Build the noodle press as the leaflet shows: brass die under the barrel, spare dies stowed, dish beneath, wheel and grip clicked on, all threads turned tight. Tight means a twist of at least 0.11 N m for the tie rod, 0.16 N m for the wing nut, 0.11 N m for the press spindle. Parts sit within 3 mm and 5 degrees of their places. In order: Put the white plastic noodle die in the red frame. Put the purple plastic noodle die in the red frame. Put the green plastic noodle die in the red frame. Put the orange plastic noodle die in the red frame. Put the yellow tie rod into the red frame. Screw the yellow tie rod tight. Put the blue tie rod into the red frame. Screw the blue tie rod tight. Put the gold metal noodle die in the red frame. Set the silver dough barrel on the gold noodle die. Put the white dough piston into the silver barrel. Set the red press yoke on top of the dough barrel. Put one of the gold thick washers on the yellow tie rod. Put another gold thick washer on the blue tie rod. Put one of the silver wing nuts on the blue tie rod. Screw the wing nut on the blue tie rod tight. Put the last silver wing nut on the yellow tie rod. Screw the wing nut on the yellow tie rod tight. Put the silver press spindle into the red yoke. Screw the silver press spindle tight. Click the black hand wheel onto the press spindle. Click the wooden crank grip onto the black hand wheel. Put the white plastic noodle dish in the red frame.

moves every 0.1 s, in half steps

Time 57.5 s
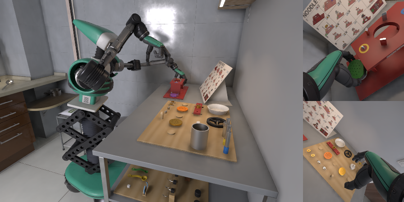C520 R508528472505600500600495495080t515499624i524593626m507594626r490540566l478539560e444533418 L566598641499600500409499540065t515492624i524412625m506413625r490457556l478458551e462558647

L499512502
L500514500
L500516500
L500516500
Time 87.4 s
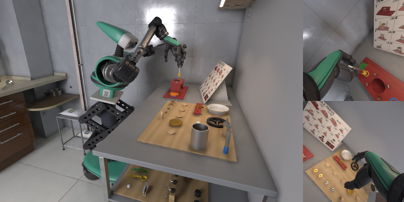C520 R534528506505600500600495495079t515500624i524593626m507594625r490540566l479539560e471535452 L560557623501600501438501421008t516465624i524442625m506443625r490457556l478458551e494526670

L496512499506500500500e496488499
L498508499e496488499
L498510499e496494502
L498512499e496494502
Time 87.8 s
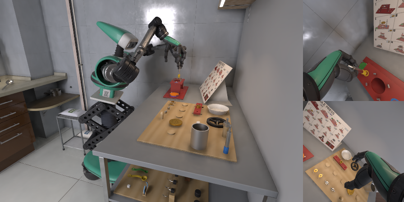C520 R534528506505600500600495495079t515500624i524593626m507594625r490540566l479539560e471535452 L560559623501600503438503421008t516465624i524442625m506443625r490457556l478458551e493524670

L499514502e495494503
L499514502e495494503
Le496494502
hold
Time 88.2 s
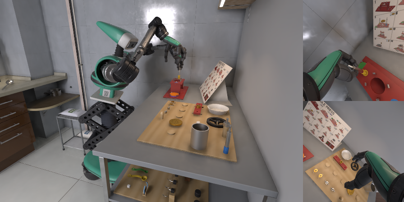C520 R534528506505600500600495495079t515500624i524593626m507594625r490540566l479539560e471535452 L560561623501600503438503421007t516464624i524441625m506443624r490457556l478458551e492523670

hold
Lt501486495
L500500500500504500500
L499500502500526500500
L499500502500552500500
